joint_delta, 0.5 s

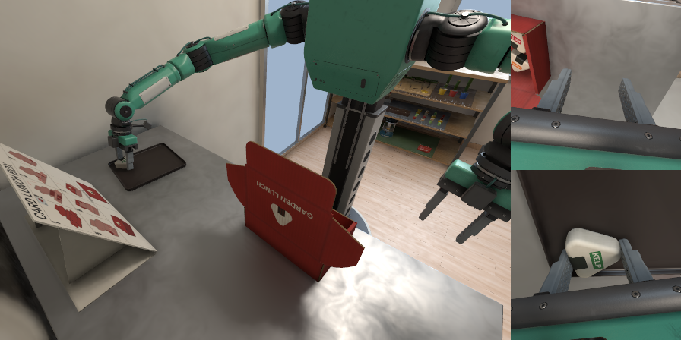R joints 63 49 -77 54 81 -59 -2, 734 -519 19, 25 4 -97, -12 99 1, 56. L joints 63 87 -72 125 83 -69 37, 454 411 185, 20 -14 -97, 4 99 -13, 60. Torso joints 726. Base. Camera 940 350 570, -58 -54 -62, -68 73 0

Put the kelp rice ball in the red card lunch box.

R524546510588486455545499 L500501500501500500500500 B500500500
